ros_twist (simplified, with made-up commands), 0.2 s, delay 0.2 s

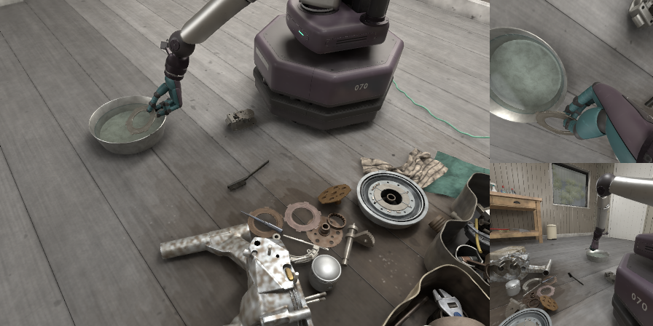R 673 133 169, 85 20 -48, -47 -10 -88, 0, tips 15 39 124, 24 51 126, 6 52 125, -10 42 56, -22 42 51. Camera 643 1070 844, -20 -67 -72, -96 29 -1

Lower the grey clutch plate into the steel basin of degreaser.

twist: {linear: {x: 0.133, y: -0.182, z: -0.120}, angular: {x: 0.00, y: 0.01, z: -0.09}}
gripper: {position: 0.000}
thumb: {thumb_x: 0.000, thumb_y: 0.000, thumb_z: 0.000}
index: {index_x: 0.000, index_y: 0.000, index_z: 0.000}
middle: {middle_x: 0.000, middle_y: 0.000, middle_z: 0.000}
ring: {ring_x: 0.000, ring_y: 0.000, ring_z: 0.000}
little: {little_x: 0.000, little_y: 0.000, little_z: 0.000}
